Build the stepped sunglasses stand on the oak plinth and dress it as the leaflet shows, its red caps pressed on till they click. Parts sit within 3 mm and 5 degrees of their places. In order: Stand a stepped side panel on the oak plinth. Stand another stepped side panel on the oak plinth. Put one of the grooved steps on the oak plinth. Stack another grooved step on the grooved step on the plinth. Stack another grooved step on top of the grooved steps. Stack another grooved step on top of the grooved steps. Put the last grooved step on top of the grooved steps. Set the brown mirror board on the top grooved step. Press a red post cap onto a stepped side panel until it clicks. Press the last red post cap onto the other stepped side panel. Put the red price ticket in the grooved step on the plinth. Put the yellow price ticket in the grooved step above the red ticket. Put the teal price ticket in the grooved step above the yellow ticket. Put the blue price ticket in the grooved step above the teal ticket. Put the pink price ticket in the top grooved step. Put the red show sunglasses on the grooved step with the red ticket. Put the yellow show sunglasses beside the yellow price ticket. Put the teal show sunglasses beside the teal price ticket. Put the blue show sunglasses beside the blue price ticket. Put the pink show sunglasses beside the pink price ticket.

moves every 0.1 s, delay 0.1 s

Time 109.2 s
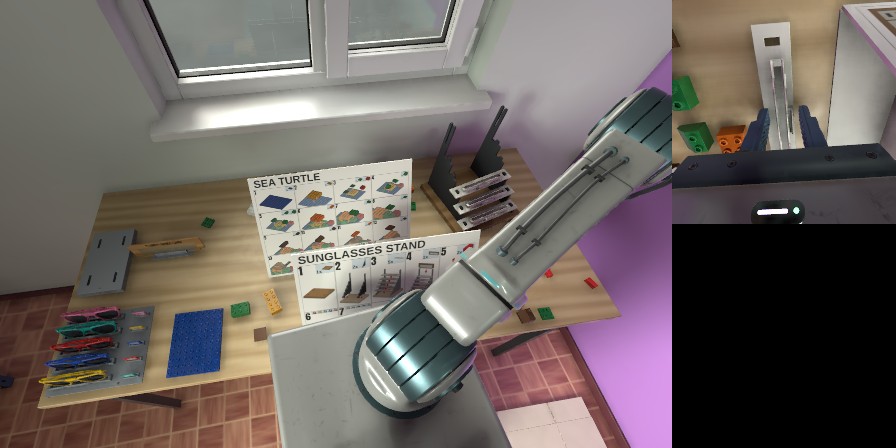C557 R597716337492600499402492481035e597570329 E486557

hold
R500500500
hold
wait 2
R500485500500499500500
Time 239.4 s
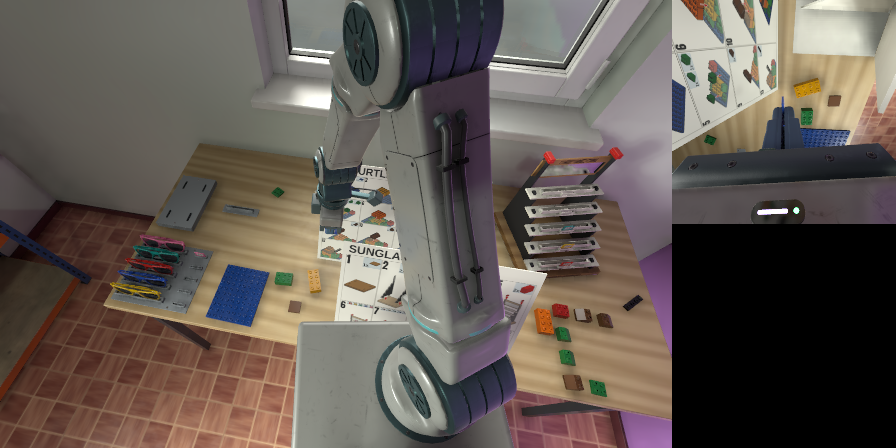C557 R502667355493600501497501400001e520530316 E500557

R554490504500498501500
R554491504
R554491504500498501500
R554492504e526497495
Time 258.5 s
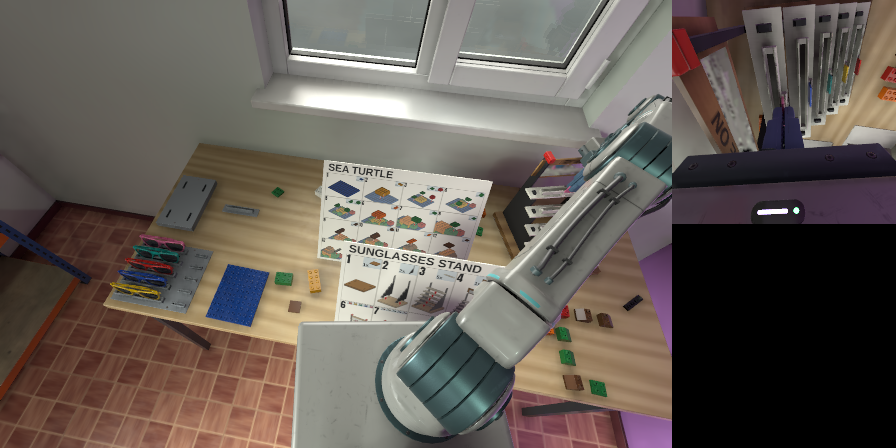C557 R657668389487599499510500400001e605582330 E500557

R498501500501500492500
R499501500501500492500
R500503500501500494500
R499503500500500497500
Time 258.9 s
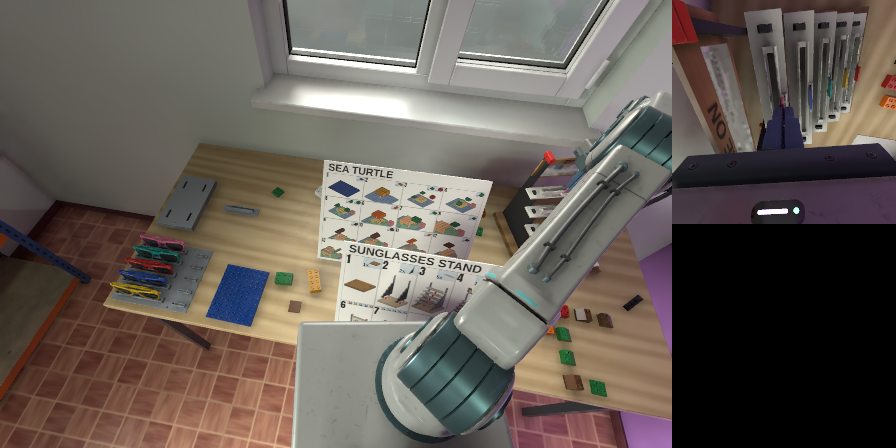C557 R656669389499600500510500400001e602575330 E500557

hold
hold
hold
R500500499500500500513
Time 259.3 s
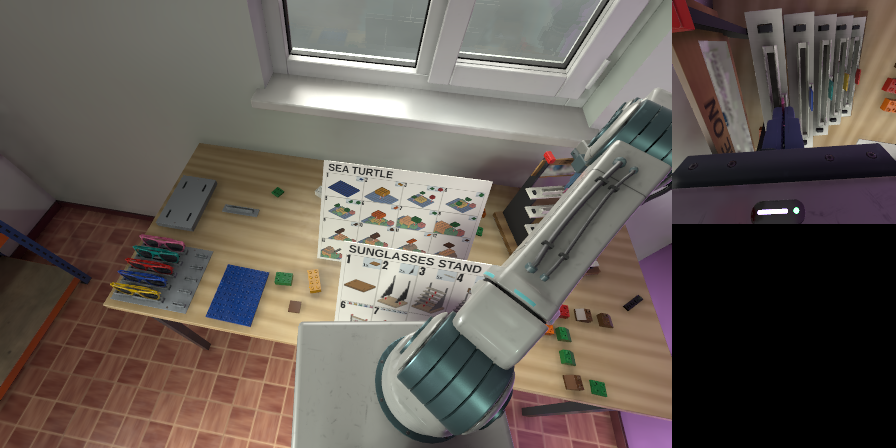C557 R656670389500600500510500400001e601575330 E500557

hold
R500500500
hold
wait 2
R499486499500501500500
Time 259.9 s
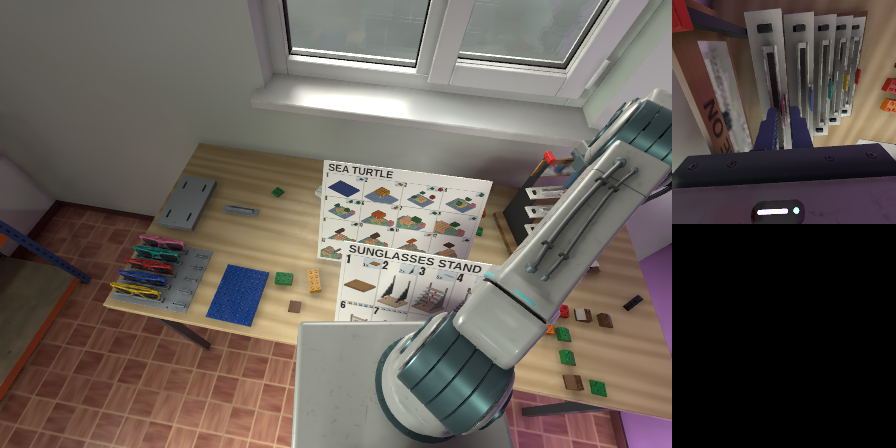C557 R656670389500600500510500400014e601575330 E500557

R498472499500504500506
R494461498500509500500
R490457497500513500508
R487455500500515500500e482472497
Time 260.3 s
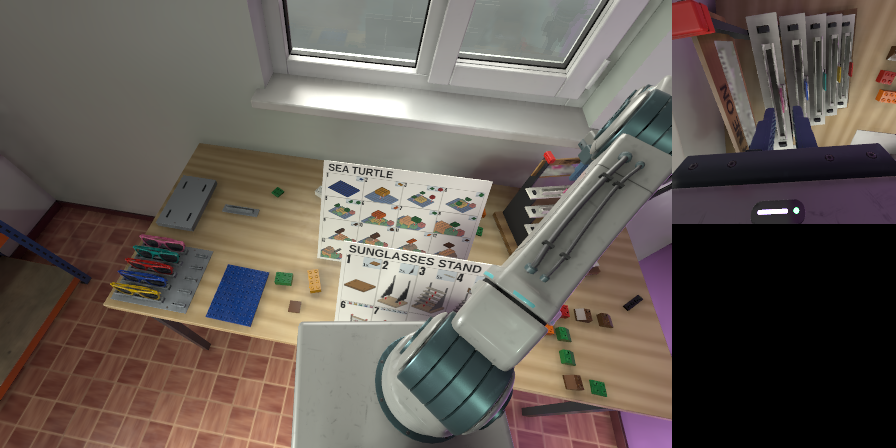C557 R655657388500600500501500400028e597565328 E500557

R485456503500516500500e481476499
R483458507500516501500e482480500
R484460508500514501500e484484500
R486467507500511500500e487488500
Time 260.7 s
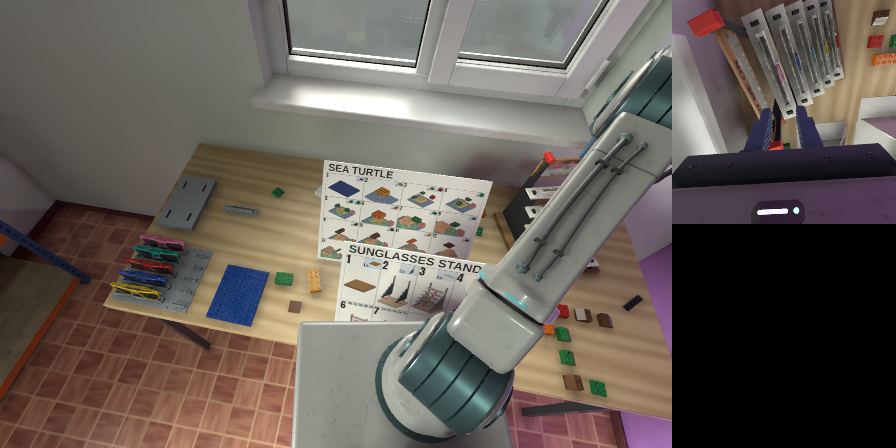C557 R648639390500600500477500403028e589556327 E500557

R488476505500507500500
R494487502
hold
hold
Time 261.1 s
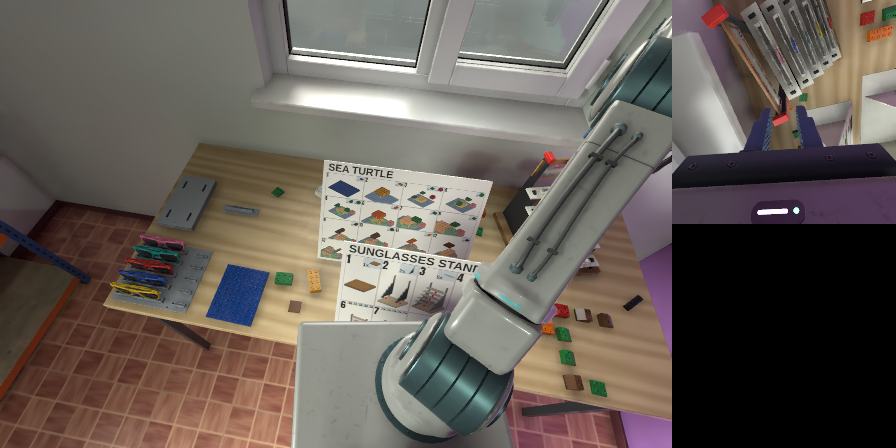C557 R644630392500600501469501405028e587553327 E500557

hold
B500500501
B498500507
B494500518
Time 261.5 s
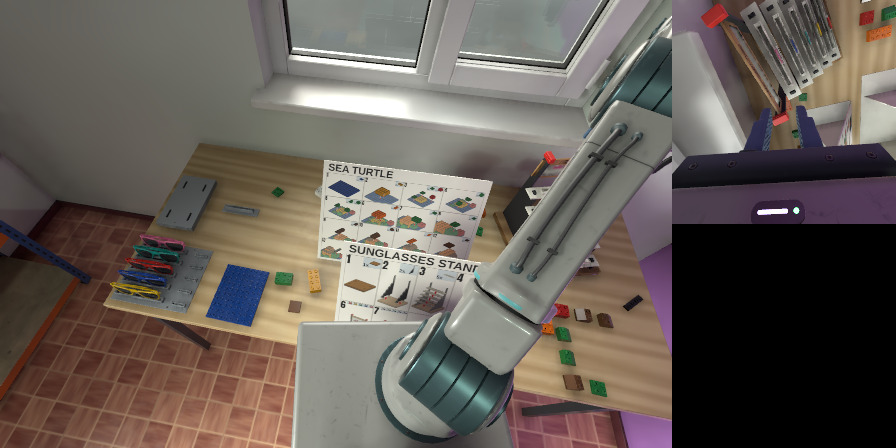C557 R644630391500600500469500405028e587553327 E500557

R499500501 B490500533
R498499501 B486499547
B483499558
B480499566
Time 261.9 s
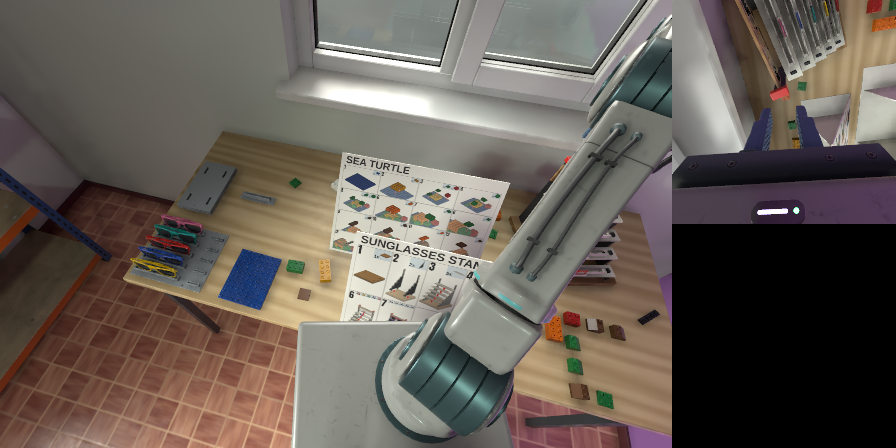C557 R644630392500600500469500405028e587553327 E500557

R499500499 B477498572
R499500500 B476498578
B476498580
B476498579
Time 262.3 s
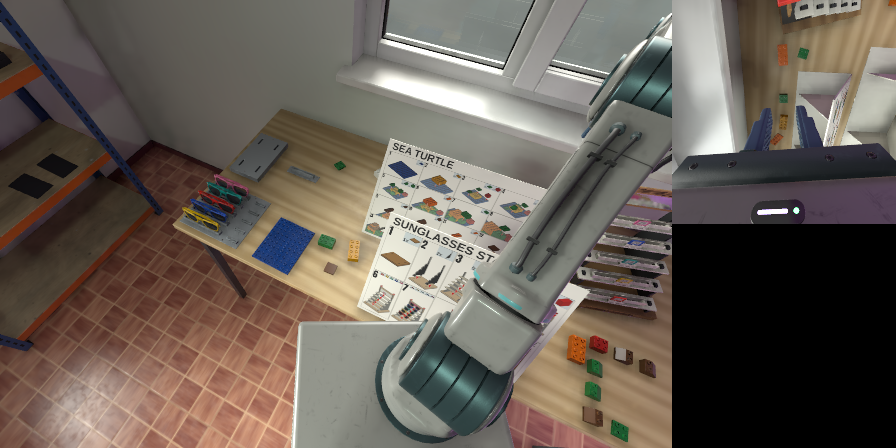C557 R644630392500600500469500405028e589553327 E500557

B476498576
B478498571
B480498563
R501500500 B483499553
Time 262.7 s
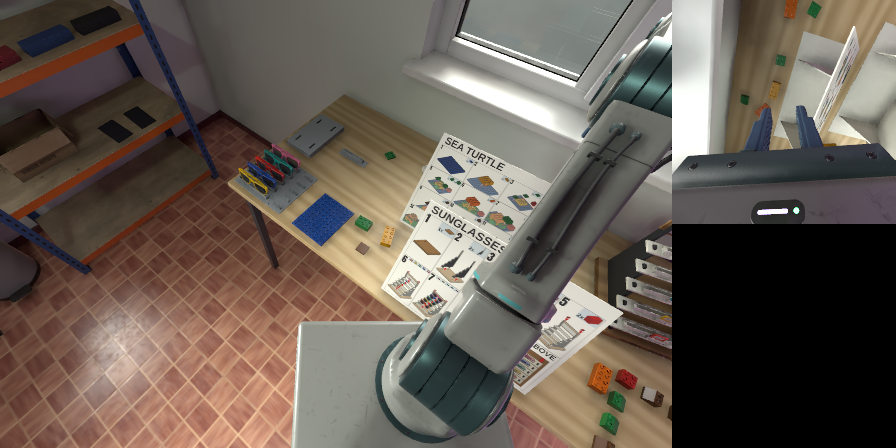C557 R644630392500600500469500405028e587553327 E500557

B486499541
R501500499 B491499529
R501500500 B495499516
R502500500500501500500 B500499506
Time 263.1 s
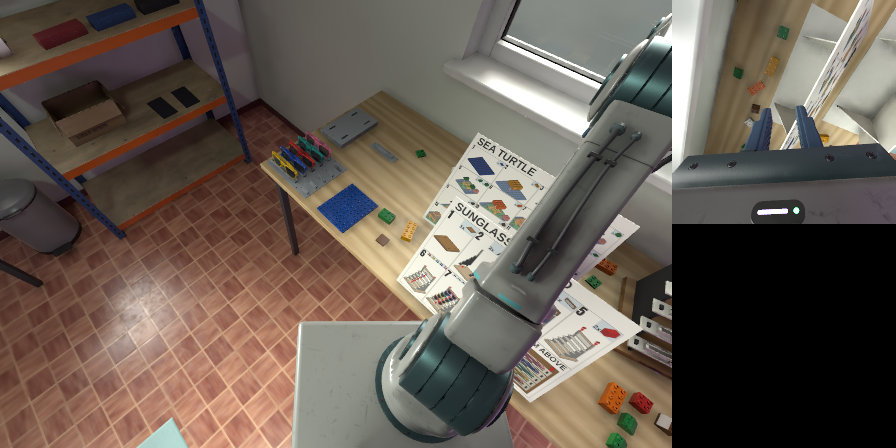C557 R644630392500600500469500405028e587553327 E500557

B506499508
B513500520
R498501502 B520500535
B528501548
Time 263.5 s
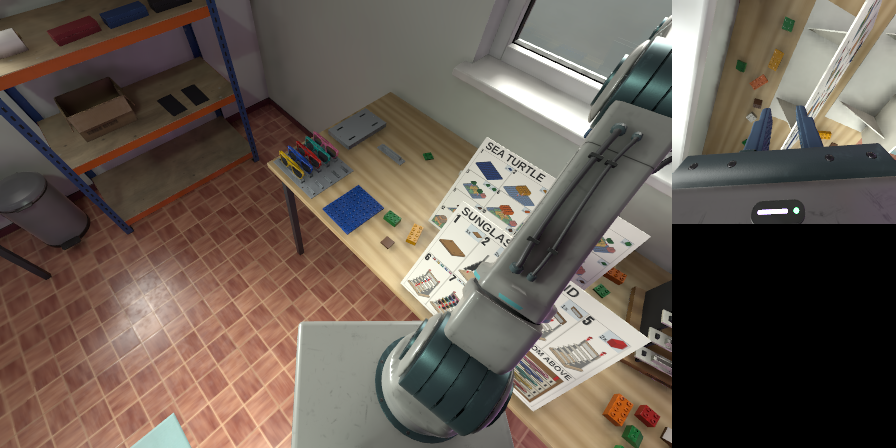C557 R644630392500600501468501405028e588553325 E500557

R498500501 B534501557
R499500502499499500500 B539502565
R499500501 B542502572
R499500501 B545503578
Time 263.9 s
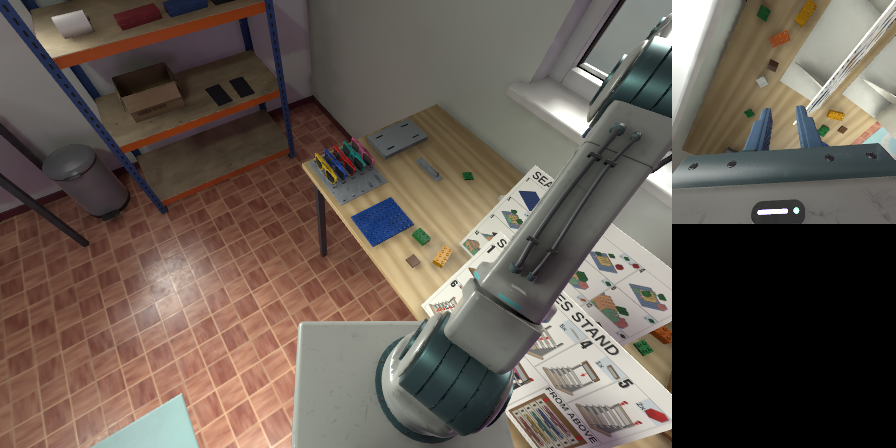C557 R644630392500600500469500405028e588554324 E500557

B548504581
B549504582
B548504579
B546504576
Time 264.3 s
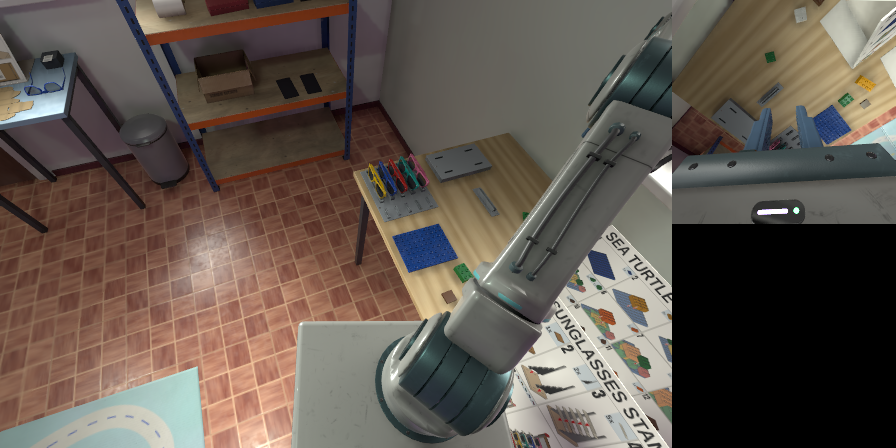C557 R644630392500600500469500405028e586554327 E500557

B544503571
B540503564
B535503556
B529502548
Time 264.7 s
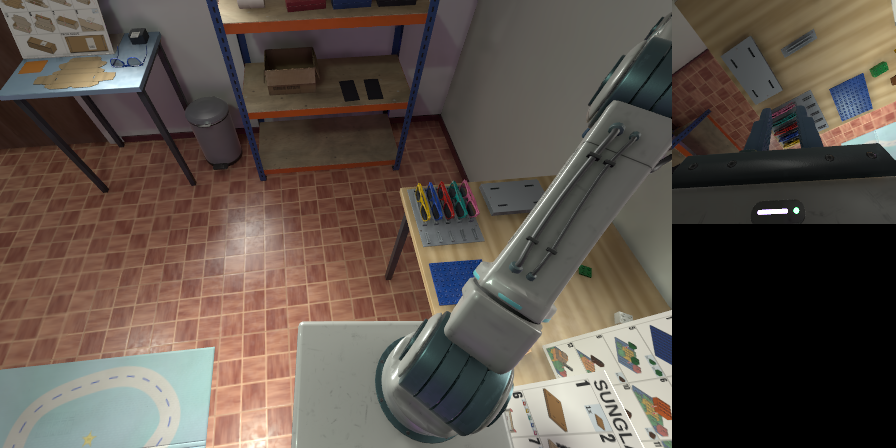C557 R644630392500600500469500405028e588554325 E500557

B523502535
R501500498 B516501523
R502500498 B508501512
R502499497501501500500
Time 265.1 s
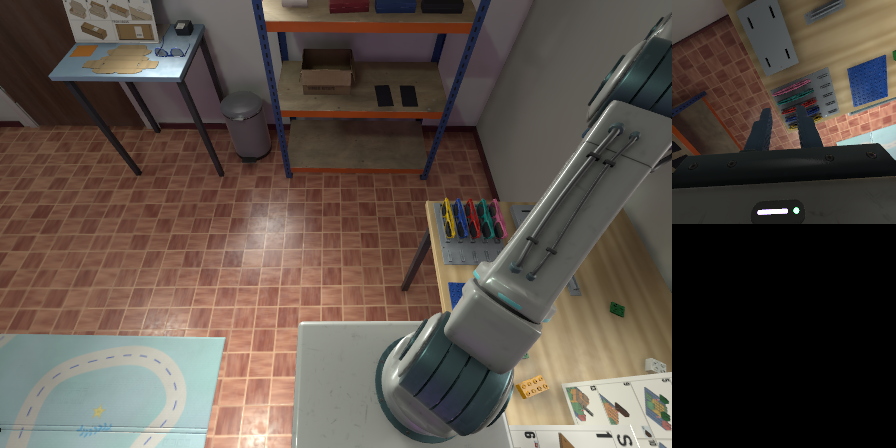C557 R644630392500600500469500405028e587554327 E500557

hold
hold
hold
R491513501500507500500 B500500500
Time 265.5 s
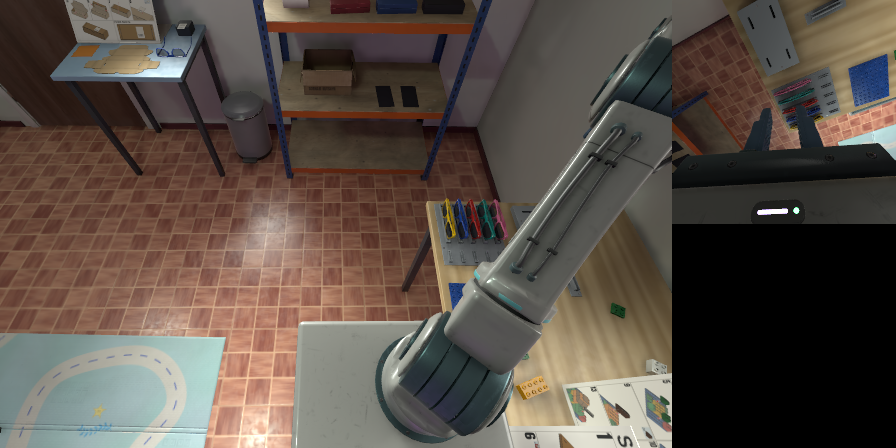C557 R644630391500600500468500405028e587553327 E500557

R483526502500514500500
R477531503500517500500
R476531502500518500500
R477531500500518500500
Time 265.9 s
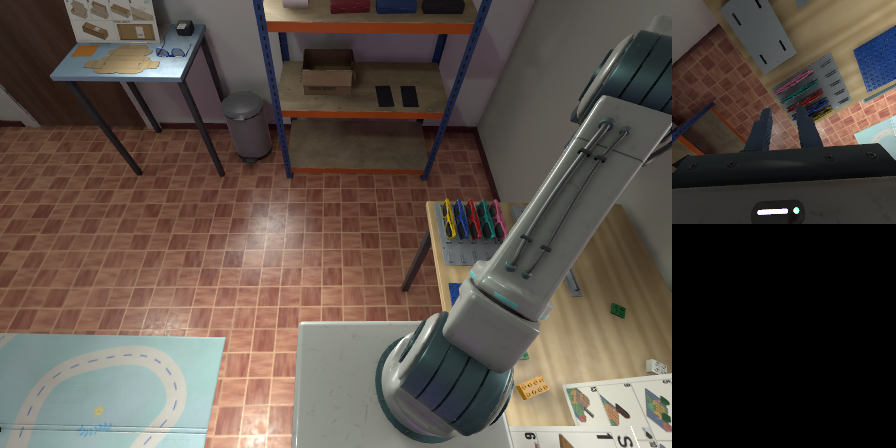C557 R636642392500600500447500415028e582552329 E500557

R476531500500518500500
R476532500500518500500
R478532500500518500500
R478532500500517500500
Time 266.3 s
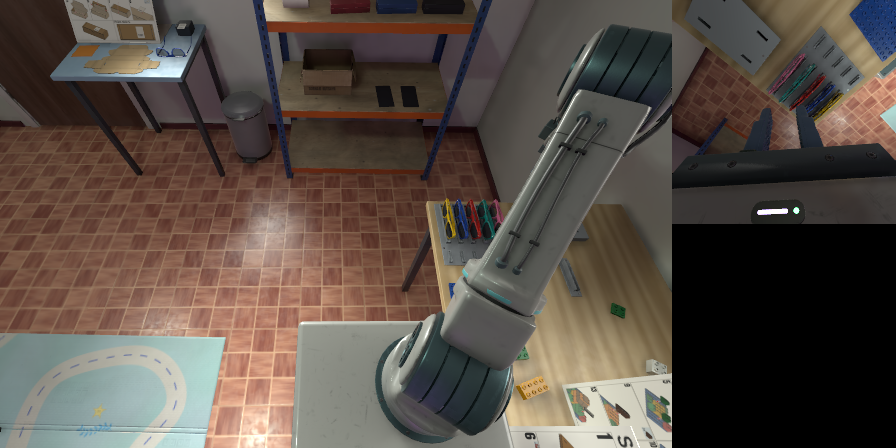C557 R624658392500600500424500435028e577553333 E500557

R479533500500517500500
R480534500500518500500
R480534500500518500500
R482534500500517500500
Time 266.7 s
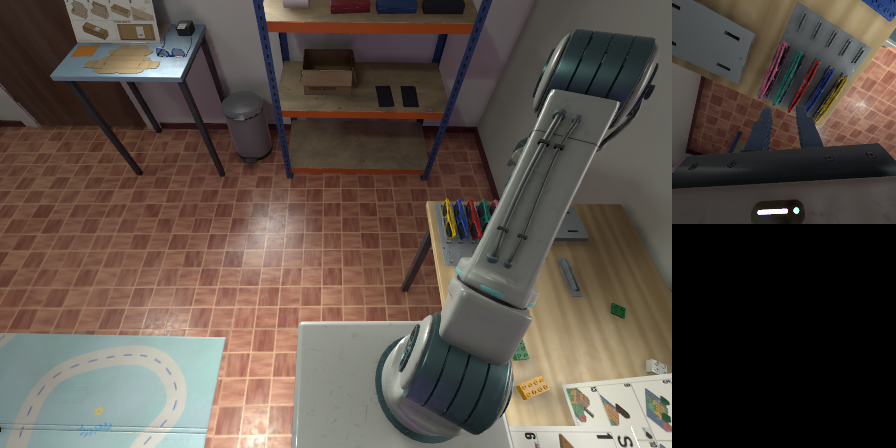C557 R616673392500600500410500457028e573557339 E500557

R483535499500517500500
R485536499500518500500
R487537500500518500500
R489538500500518500500e493524517
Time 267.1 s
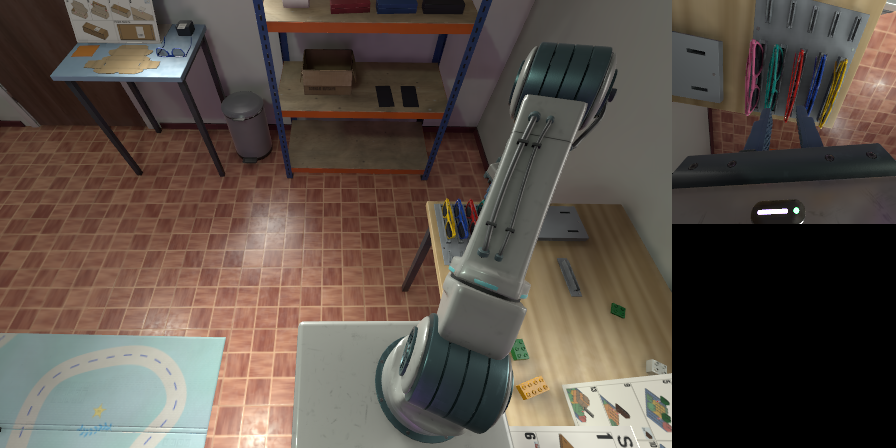C557 R610687392500600500402500480028e571564345 E500557

R492538500500517500500
R495534500500513500500
R499528500500508500500
R500516500
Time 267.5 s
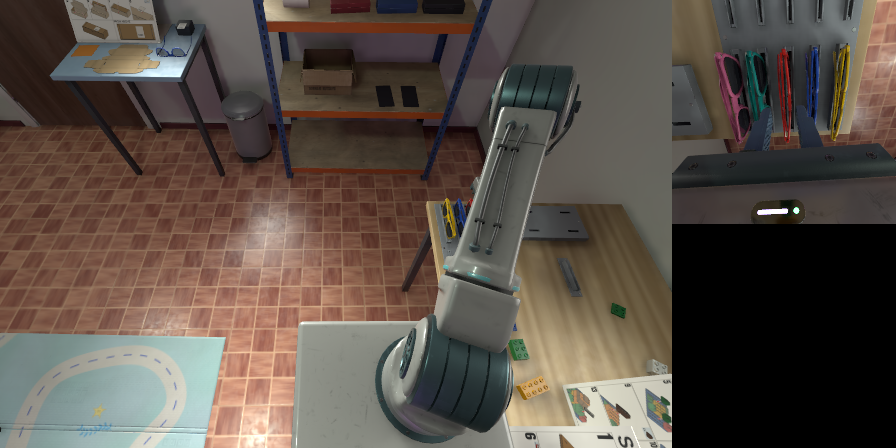C557 R608701392500600500400500499028e570574351 E500557

hold
hold
R500500500500500500500
R500501500
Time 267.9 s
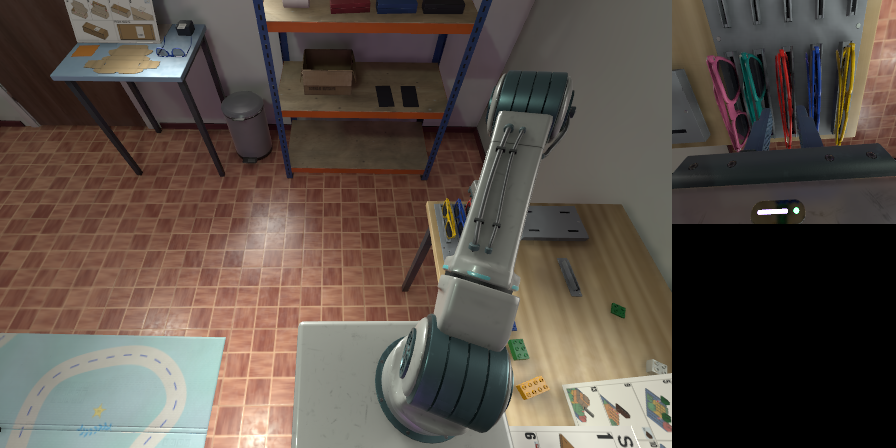C557 R608702392500600500400500500028e570575351 E500557

R499506500500502500500
R498510500
R498512500500501500500
R500511500500501500497
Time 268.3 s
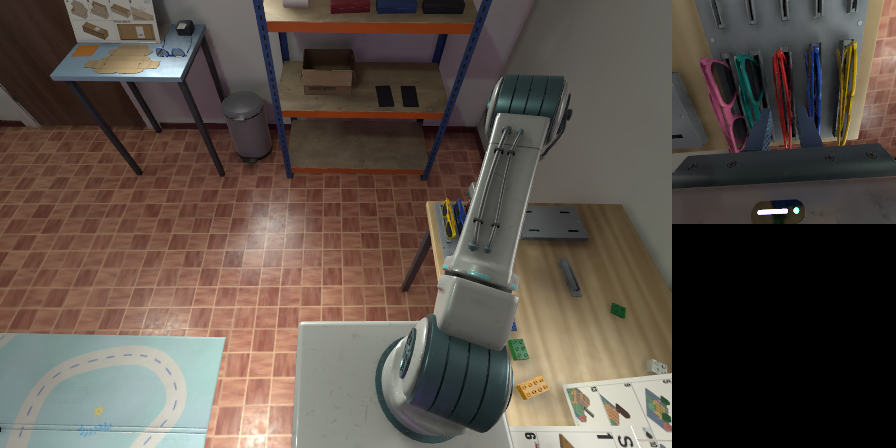C557 R607706392500600500400500502028e571578352 E500557

R500507500
R499502500500500500497
hold
R500499500500500500497
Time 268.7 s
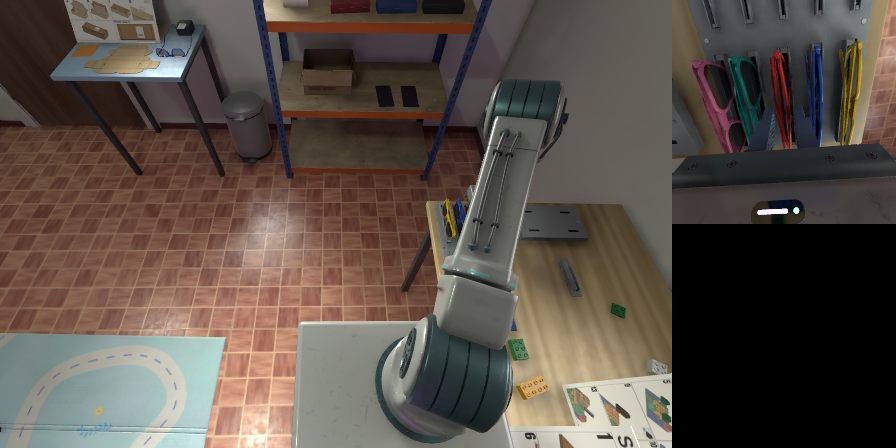C557 R607708392500600500400500502022e571579352 E500557

hold
R500500500500500500497
hold
R500500500500500500497
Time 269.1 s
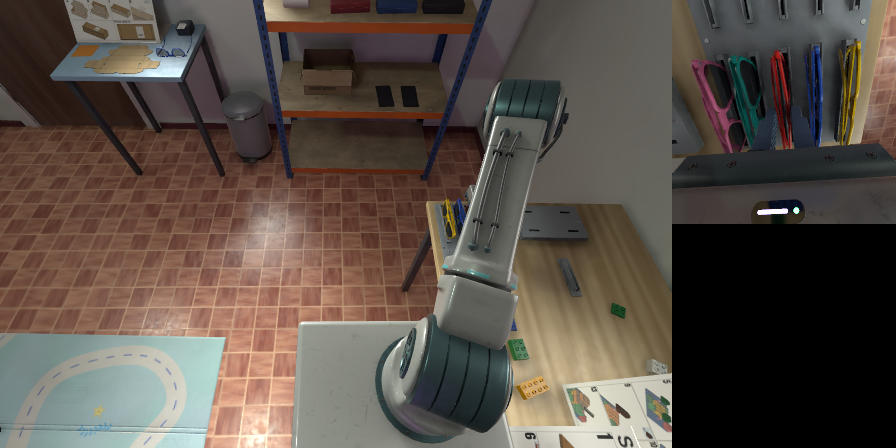C557 R607708392500600500400500502016e571579352 E500557

hold
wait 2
R500487500
R500474499
R498463495
